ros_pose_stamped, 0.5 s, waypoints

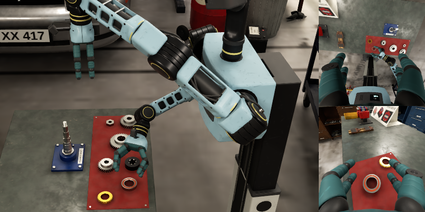R 366 -42 87, 37 78 -49, 90 -43 0, 73, tips 19 -44 131, 19 45 131, -19 45 131, -19 -45 131. L 493 -19 557, 0 0 -100, 0 -100 0, 112, tips 19 66 131, 19 -66 131, -19 -66 131, -19 66 131. Base. Camera 483 1188 1278, -14 -79 -59, -99 16 3
right_pose: {position: {x: 0.3665, y: -0.0422, z: 0.0875}, orientation: {x: -0.731, y: -0.462, z: -0.425, w: 0.268}}
right_gripper: {position: 0.0733}
right_thumb: {thumb_x: 0.0186, thumb_y: -0.0444, thumb_z: 0.1312}
right_index: {index_x: 0.0186, index_y: 0.0451, index_z: 0.1315}
right_middle: {middle_x: -0.0186, middle_y: 0.0451, middle_z: 0.1315}
right_ring: {ring_x: -0.0186, ring_y: -0.0452, ring_z: 0.1314}
left_pose: {position: {x: 0.4930, y: -0.0189, z: 0.5567}, orientation: {x: -1.000, y: 0.000, z: 0.001, w: 0.001}}
left_gripper: {position: 0.1117}
left_thumb: {thumb_x: 0.0186, thumb_y: 0.0661, thumb_z: 0.1310}
left_index: {index_x: 0.0186, index_y: -0.0661, index_z: 0.1310}
left_middle: {middle_x: -0.0186, middle_y: -0.0661, middle_z: 0.1310}
left_ring: {ring_x: -0.0186, ring_y: 0.0661, ring_z: 0.1310}
base: {forward: 0.0000, left: 0.0000, turn_left: 0.000}

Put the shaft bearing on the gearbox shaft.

right_pose: {position: {x: 0.3654, y: -0.0422, z: 0.0778}, orientation: {x: -0.732, y: -0.462, z: -0.424, w: 0.267}}
right_gripper: {position: 0.0634}
right_thumb: {thumb_x: 0.0186, thumb_y: -0.0401, thumb_z: 0.1303}
right_index: {index_x: 0.0186, index_y: 0.0396, index_z: 0.1315}
right_middle: {middle_x: -0.0186, middle_y: 0.0396, middle_z: 0.1315}
right_ring: {ring_x: -0.0186, ring_y: -0.0397, ring_z: 0.1314}
left_pose: {position: {x: 0.4930, y: -0.0191, z: 0.5567}, orientation: {x: -1.000, y: 0.000, z: 0.000, w: 0.000}}
base: {forward: 0.0004, left: 0.0001, turn_left: 0.000}
